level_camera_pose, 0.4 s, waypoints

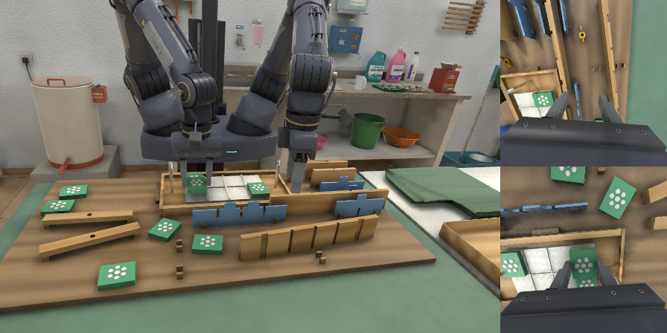R -105 374 674, 0 100 0, -98 0 -22, 47. L 117 310 592, 0 100 0, 2 0 -100, 58. Base. Camera 452, 3 43 90, 100 -7 0
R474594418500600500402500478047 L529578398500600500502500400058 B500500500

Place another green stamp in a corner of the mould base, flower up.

R474595418500600500402500478037
